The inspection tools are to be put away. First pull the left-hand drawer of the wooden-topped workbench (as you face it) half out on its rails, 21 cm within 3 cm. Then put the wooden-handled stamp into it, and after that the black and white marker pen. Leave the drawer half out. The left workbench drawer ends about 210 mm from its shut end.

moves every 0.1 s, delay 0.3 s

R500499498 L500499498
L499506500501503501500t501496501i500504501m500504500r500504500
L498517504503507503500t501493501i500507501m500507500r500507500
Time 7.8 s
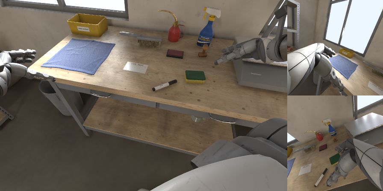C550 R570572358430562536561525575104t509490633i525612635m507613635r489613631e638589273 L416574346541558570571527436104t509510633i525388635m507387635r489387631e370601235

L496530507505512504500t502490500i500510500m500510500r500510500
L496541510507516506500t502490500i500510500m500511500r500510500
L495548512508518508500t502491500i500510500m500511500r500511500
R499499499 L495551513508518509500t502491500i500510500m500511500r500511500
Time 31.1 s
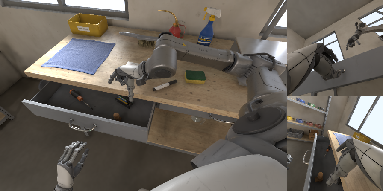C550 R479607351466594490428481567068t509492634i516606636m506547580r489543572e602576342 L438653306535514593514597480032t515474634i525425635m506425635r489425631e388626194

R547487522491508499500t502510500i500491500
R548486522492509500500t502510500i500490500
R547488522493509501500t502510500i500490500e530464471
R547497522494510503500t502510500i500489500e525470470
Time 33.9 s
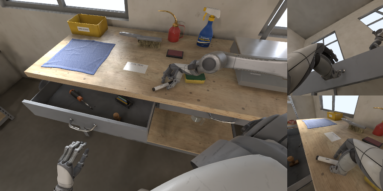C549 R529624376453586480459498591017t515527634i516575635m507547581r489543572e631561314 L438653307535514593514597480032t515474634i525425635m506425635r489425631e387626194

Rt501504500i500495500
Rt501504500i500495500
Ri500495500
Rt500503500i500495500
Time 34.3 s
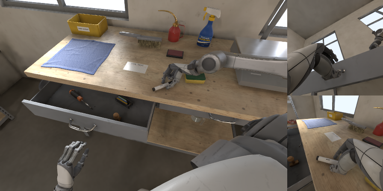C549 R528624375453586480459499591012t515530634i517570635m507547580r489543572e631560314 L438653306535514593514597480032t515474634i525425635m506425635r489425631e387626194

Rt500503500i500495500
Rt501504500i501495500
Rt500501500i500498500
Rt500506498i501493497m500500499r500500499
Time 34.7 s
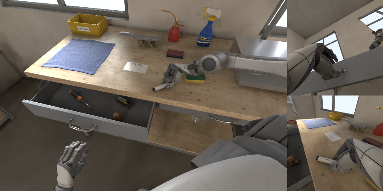C550 R528624375453586481459498591006t516534634i517565636m507547580r489543572e631560314 L438653306535514593514597480032t515474634i525425635m506425635r489425631e387626194

Rt501513496i502487495m500500496r500500497
R500497499t501512497i502488496
R500487499t501509498i501493498m500500496r500500497
R499475499t501507498i501495498m500500497r500500497
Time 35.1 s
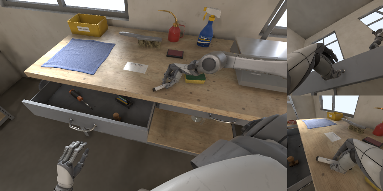C550 R528624375453586481459498591004t516534634i517562635m507547579r489543570e631560314 L438653306535514593514597480032t515474634i525425635m506425635r489425631e387626194

R492465498t501507498i501494498m500500497r500500497
R483462498499501500500t501507498m500500497r500500497
R467474496499503499500t501507498m500500497r500501497
R453490496498504499500t501509497i501492497m500500497r500501497
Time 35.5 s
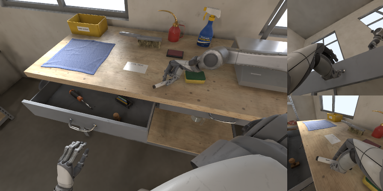C550 R527615375453586481459498591004t516535634i517563635m507547575r489543566e631554315 L438653306535514593514597480032t515474634i525425635m506425635r489425631e387626194

R445498497499504500500t501511497i502490497m500500497r500501497
R443500497499504500500t501512496i502489496m500500497
R443499496499504500500t501514496i502487496m500501497r500501498
R443499494499504500500t502516495i502485495
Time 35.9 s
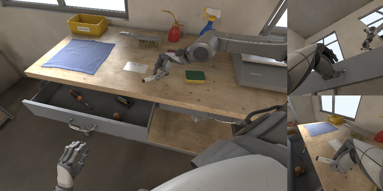C550 R510609374453586481463501593004t516535634i517563635m507547571r489544563e623557326 L438653306535514593514597480032t515474634i525425635m506425635r489425631e387626194

R443500494499504499500t501516495i502485494r500502499
R444501495499504499500t501516495
R444501496499504500500t502516495
R444501496499504500500t502516495
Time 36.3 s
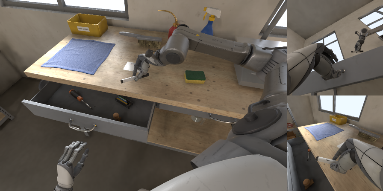C550 R486610373452586482469503595004t516535634i517562635m507548568r489546561e604574341 L438653306535514593514597480032t515474634i525425635m506425635r489425631e387626194

R445500495499504500500t502516495e439520519
R445500495499504499500t502516495e438518515
R445501495499504499500t502517495
R444501496499505500500t502517495
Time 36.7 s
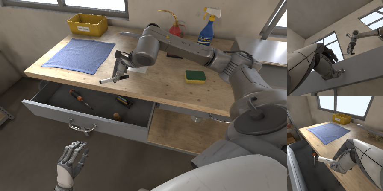C550 R462611371452586483474505597004t516535634i517562635m507548568r489547560e579583351 L438653306535514593514597480032t515474634i525425635m506425635r489425631e388626193

R444502496499505500500t502517495m500500499
R444501496499504500500t502516495
R445501496499504500500t502516495
R446501496499504500500t502516495e442501495
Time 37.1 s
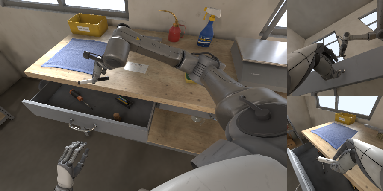C550 R439612370452586483481508598004t516535634i517562635m507549568r489547560e554587355 L438653306535514593514597480032t515474634i525425635m506425635r489425631e388626193

R446502496499504500500t502516495e442500491
R445502496499504500500t502516495e442496489
R445501497499505500500t502516495e443492486
R446502497499505500500t502516495e444489484
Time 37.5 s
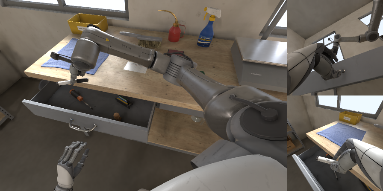C550 R415612369452586484486510598004t516535634i517562635m507549567r489547560e529586353 L438653306535514593514597480032t515474634i525425635m506425635r489425631e388626193

R448507497499504501500t502516495e448481485
R452515498499504501500t502516495e453477485
R467527501t502516495e467486486
R484541502500502501500t502516495e480494490
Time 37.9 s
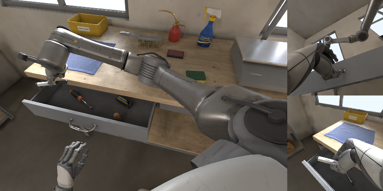C550 R392614367452586485492513599004t516535634i517562635m507549567r489547560e506581348 L438653306535514593514597480032t515474634i525425635m506425635r489425631e388626193

R497549504t502516495e490499494
R502550505t502516495e493501495
R504549504t502516495e493510492
R504547504t502516495
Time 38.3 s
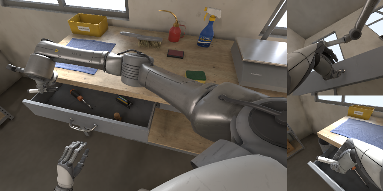C550 R382630367451586486495513599004t516535634i517562635m507549567r489547560e496576343 L439653306535514593514597480032t515474634i525425635m506425635r489425631e388626194

R504537503t502516495
R503526501t502516494i502486495
R503513501t502516494
Rt501511496i501491497
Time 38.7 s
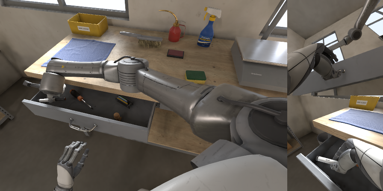C550 R382648369451586486494513599004t516535634i517562635m507549567r489547560e493581339 L439653306535514593514597480032t515474634i525425635m506425635r489425631e388626193

Rt501506498i501495498
Rm500500501
hold
hold
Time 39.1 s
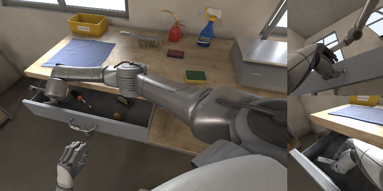C550 R382652369450586486494513599005t516535633i517563635m507549567r489547560e493583338 L439653306535514593514597480032t515474634i525425635m506425635r489425631e388626193

R502498499
R503498500
R503498500
hold
hold
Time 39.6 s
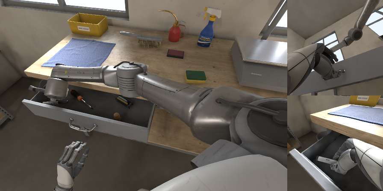C550 R383652369450586486495513599005t516535633i517564635m507548568r489547560e493583339 L439653306535514593514597480032t515474634i525425635m506425635r489425631e388626193

hold
R501506500
R502514500
R502519500
R502518500
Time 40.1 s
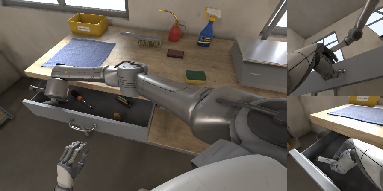C550 R383652369450586486495513599005t516535633i517564635m507548568r489547560e493583338 L439653306535514593514597480032t515474634i525425635m506425635r489425631e388626194

R502514501
R502509500
R502504500
hold
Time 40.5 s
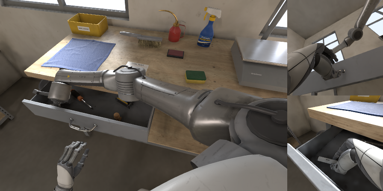C550 R383660370451586486494513599005t516535633i517564635m507549568r489547560e491586335 L439653306535514593514597480032t515474634i525425635m506425635r489425631e388626193

hold
R501499499t501505499i501495499
Rt500502500i500498500
Rt500499500i500501500
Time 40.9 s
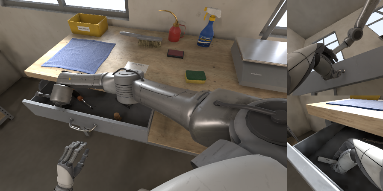C550 R383662370450586486494513599005t516535633i517563635m507549568r489547560e491587334 L438653306535514593514597480032t515474634i525425635m506425635r489425631e388626194

R501499499
Ri500502500
Rt500500499
Rt499497500i499504500
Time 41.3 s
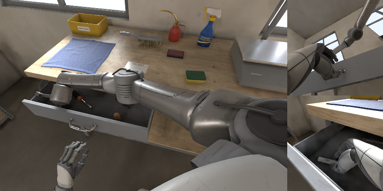C550 R383662370450586486495513599007t516533634i517564635m507549568r489547560e490587334 L438653306535514593514597480032t515474634i525425635m506425635r489425631e388626194

R502497499t499492500i499511500m500499503r500499503
R502487499i499513500m500498505r500499506
R503474499t499496500i499511500m500497505
R503459498i500503501m500500507r500499506
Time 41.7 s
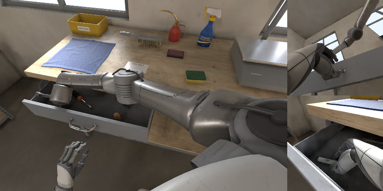C550 R383662370450586486495513599009t515532633i517566635m507548568r489547561e490587334 L438653306535514593514597480032t515474634i525425635m506425635r489425631e388626194

R502450496i500499501m500501507r500498505e509481516
R501444495i500497500e507478515
R500442495t500500501r500499502e504475513
R499442493e501473511
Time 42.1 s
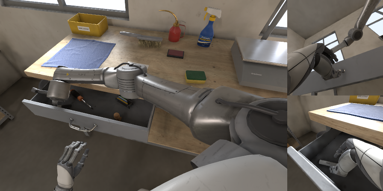C550 R383650369450586487495513599020t515526634i516578635m507546576r489545568e495580341 L439653306535514593514597480032t515474634i525425635m506425635r489425631e388626193

R498443490e499473508
R498445488e498473506
R498448488e497474504
R499460490e494482501
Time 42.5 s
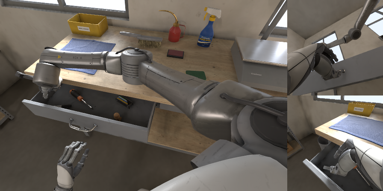C550 R383627367450586487495512599019t514526634i516575635m507547580r489544571e497570346 L438653306535514593514597480032t515474634i525425635m506425635r489425631e388626193

R499472493e496487500
R500485496
hold
hold
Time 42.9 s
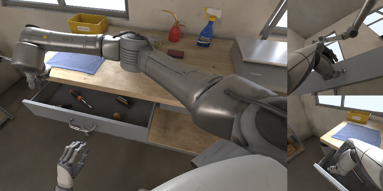C550 R382608363450586486495513599019t514526634i516575635m507547580r489544571e496561348 L438653306535514593514597480032t515474634i525425635m506425635r489425631e388626194

hold
hold
hold
hold
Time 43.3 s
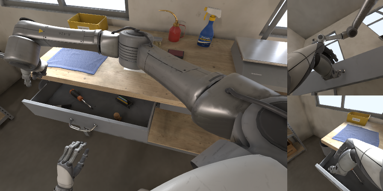C550 R381606362450586486495513599019t514526634i516575635m507547580r489544571e496560348 L439653306535514593514597480032t515474634i525425635m506425635r489425631e388626193

hold
hold
hold
hold
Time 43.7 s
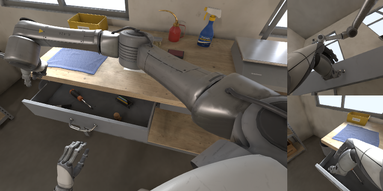C550 R381606362450586486495513599019t514526634i516575635m507547580r489544571e496560348 L439653306535514593514597480032t515474634i525425635m506425635r489425631e388626193

hold
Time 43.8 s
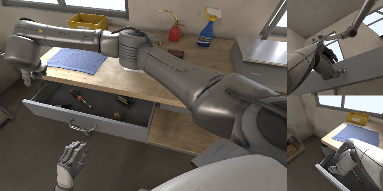C550 R381606362450586486495513599019t514526634i516575635m507547580r489544571e496560348 L439653306535514593514597480032t515474634i525425635m506425635r489425631e388626193

hold
hold
hold
hold
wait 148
done
